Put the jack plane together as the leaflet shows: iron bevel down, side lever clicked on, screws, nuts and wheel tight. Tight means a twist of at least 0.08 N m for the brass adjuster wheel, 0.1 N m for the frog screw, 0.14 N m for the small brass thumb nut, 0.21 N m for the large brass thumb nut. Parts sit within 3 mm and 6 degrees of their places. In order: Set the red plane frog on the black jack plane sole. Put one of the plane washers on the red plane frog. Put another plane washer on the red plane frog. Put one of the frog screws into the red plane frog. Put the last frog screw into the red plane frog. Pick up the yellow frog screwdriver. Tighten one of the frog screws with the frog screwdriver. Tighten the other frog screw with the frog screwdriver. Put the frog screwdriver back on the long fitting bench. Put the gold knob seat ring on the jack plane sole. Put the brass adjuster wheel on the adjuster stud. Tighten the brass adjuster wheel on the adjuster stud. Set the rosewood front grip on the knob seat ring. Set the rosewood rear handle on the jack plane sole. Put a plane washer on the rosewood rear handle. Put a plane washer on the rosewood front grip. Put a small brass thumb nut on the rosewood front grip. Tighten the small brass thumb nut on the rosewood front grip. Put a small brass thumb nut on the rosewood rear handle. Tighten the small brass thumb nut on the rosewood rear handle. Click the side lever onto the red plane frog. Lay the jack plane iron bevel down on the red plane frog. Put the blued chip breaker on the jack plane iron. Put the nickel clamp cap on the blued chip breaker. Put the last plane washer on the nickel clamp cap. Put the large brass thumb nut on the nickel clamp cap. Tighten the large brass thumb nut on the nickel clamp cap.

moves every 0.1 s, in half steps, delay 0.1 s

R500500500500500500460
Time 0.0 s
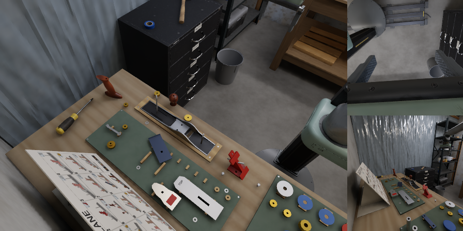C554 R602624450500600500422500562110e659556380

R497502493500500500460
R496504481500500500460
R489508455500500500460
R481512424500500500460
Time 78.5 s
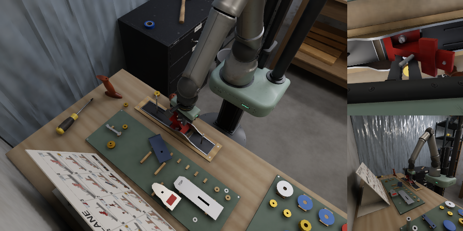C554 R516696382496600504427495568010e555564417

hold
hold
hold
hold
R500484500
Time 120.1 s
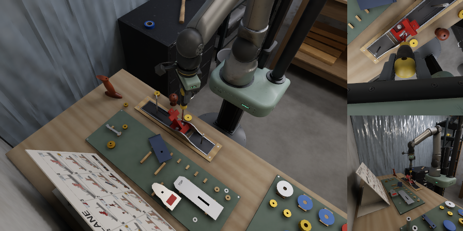C554 R516655382500600501477499597031e573555439

R498500500498604502500
R498500498498606502500
R498500498498598502500
R498494500498554502500
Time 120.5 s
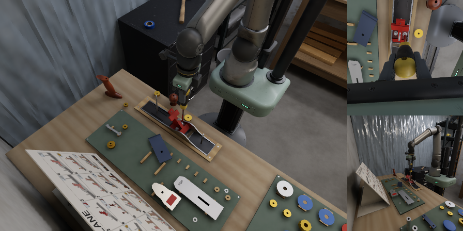C554 R516655382500600500554499584031e573555439

R498490500498502502500
R500492500500450502500
R502498500502412502500
R500500500502400500500
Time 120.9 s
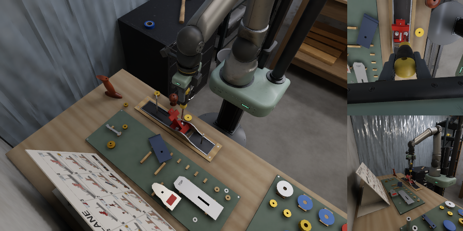C554 R516654382499600499543501590031e574555440

R500500502500398500500
R500502500500396500500
R502500500502396500500
R500500500502396500500
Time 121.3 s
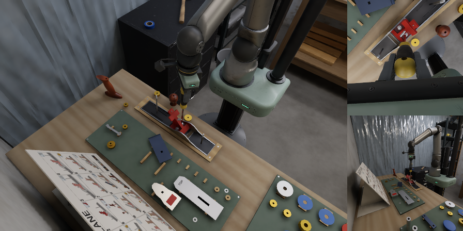C554 R516654382499600499466501594031e574555440

R498500502500396500500
R498500500500398500500
R500502498502398500500
R500502498502396500500
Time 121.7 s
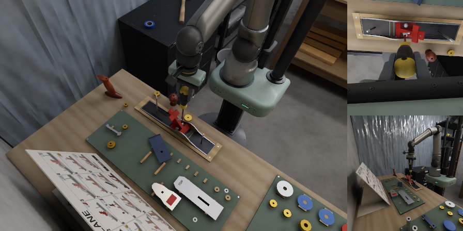C554 R516654382500600500409500541031e574555439

R500500500500396500500
R500498500500396500500
R500500498500396502500
R500500498500396502500
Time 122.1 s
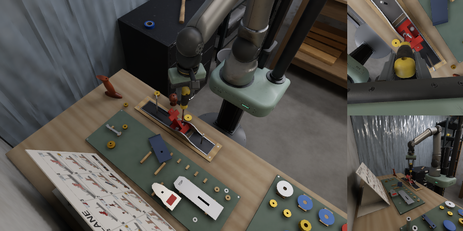C554 R516654382500600500407500462031e573555439

R502500500500404500500
R502502500500442500500
R500506500500480500500
R498504502
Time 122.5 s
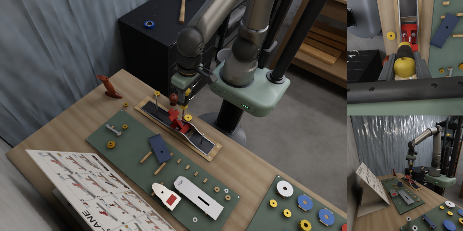C554 R516654382499600500441499419031e574555439

R495504505
R493504505
R493502505
R493502505
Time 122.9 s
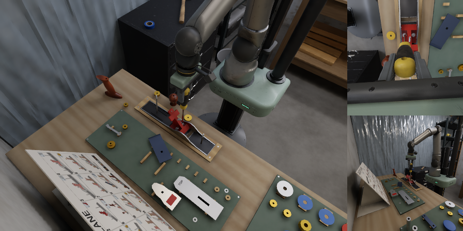C554 R515654382501600499442499418031e573555439

R495504505
R500504502
R505506497
hold
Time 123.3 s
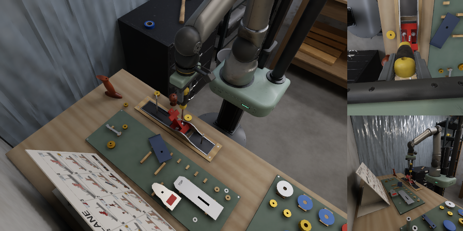C554 R515655382500600499442499419031e573555439

hold
hold
R500502500500546500500
R500500500500592500500
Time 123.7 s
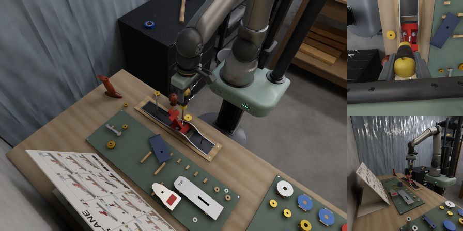C554 R515655382500600500438500422031e573555439

R500500500498606500500
R500500500498606500500
R502500500498606500500
R500500500498606500500
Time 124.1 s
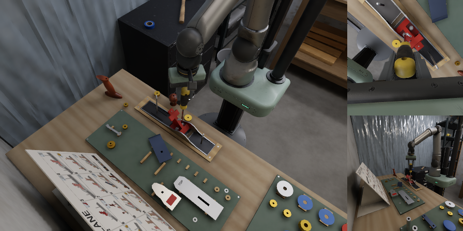C554 R516655382499600500400499490031e573555439

R500500500498606500500
R500500498498604500500
R500500498498604500500
R500500498498606500500
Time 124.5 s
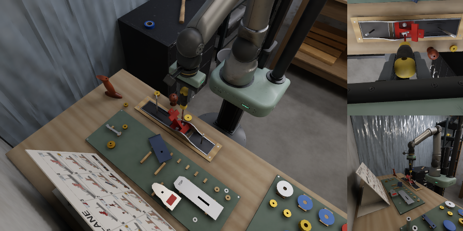C554 R516655383500600500425500566031e573555439

R500500498498606500500
R500500498498606502500
R500500498498606502500
R498500498498604502500
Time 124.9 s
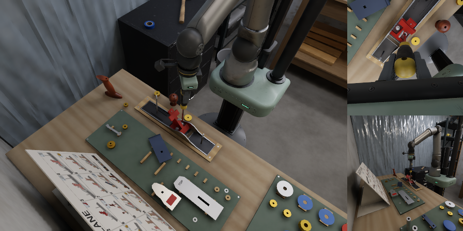C554 R516655382500600500497500600031e573555439

R498500498498606502500
R498500498498598502500
R498494498498554502500
R498490500498502502500
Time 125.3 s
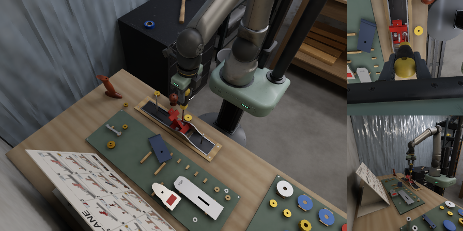C554 R516655382500600500565500576031e573555439

R500492502500450502500
R502498502502414500500
R500502500502400500500
R500500500500396500500
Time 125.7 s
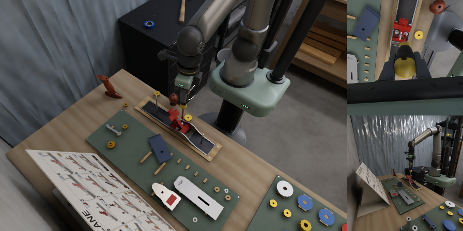C554 R516654382499600500525500597031e574555440

R500500502500396500500
R500500502502396500500
R500500500502396500500
R500500500500398500500
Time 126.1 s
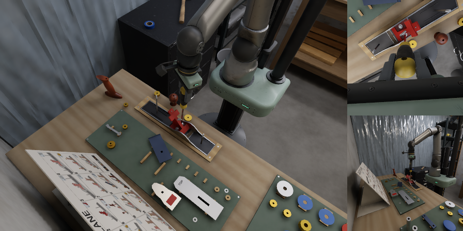C554 R516654382500600500448500585031e574555440

R500500500500396500500
R498500500500396500500
R498502498500398500500
R500502498500396502500
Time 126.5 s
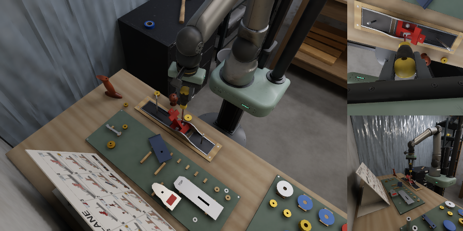C554 R516654382500600500402500522031e574555439

R500500498500396502500
R500498500502396500500
R500500500502396500500
R502500500500404500500
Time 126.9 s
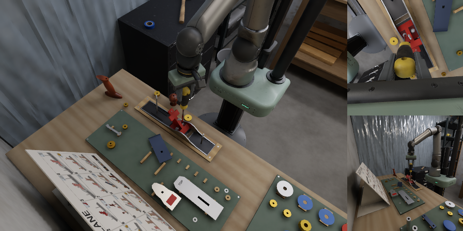C554 R516654382500600500417500445031e573555439

R502502500500442500500
R500506500
R498504502500498500500
R495504505
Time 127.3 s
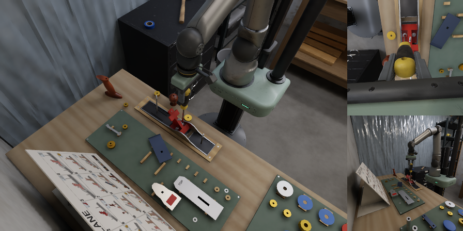C554 R516655382500600500442500419031e573555439

R493504505
R493502505
R493502505
R493504505501500504500
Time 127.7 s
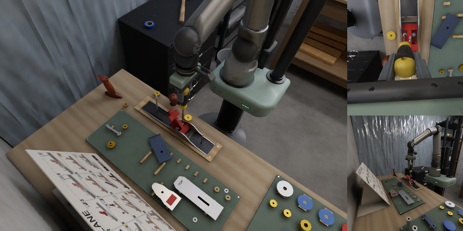C554 R515655383501600499442500419031e573555439

R500504500
R505506497
R505506497
hold
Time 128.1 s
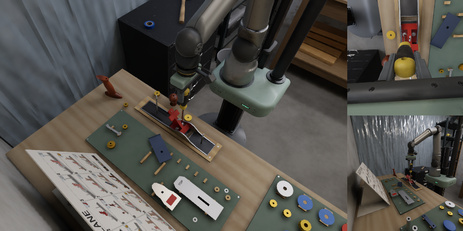C554 R515655382500600500442499419031e573555439

hold
R500502500500542500500
R500502500500584500500
R500502500500596500500
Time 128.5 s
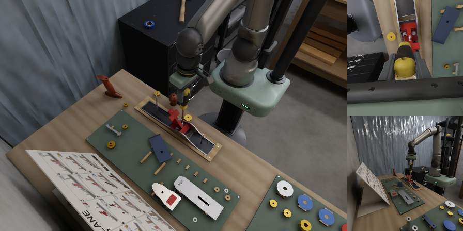C554 R515655382499600500426499433031e573555439

R500502500498596500500
R500502500498598500500
R500502500498598500500
R500502498498598500500
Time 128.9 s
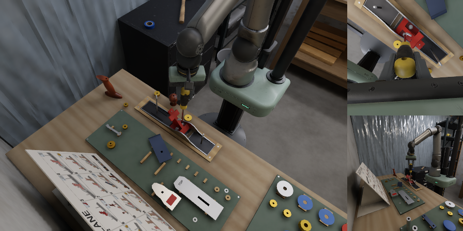C554 R516655383499600500400499500031e573555439

R500502498498598500500
R500502498500596500500
R500502498498596500500
R500502498498598500500
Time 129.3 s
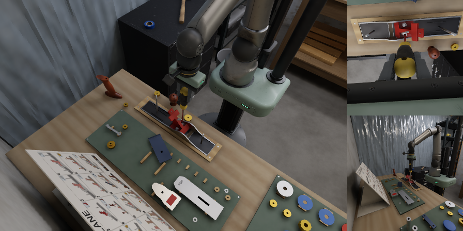C554 R516655383500600500426500567031e573555439

R501502496498598500500
R499502496500598500500
R498502498498590500500
R498502500498556502500
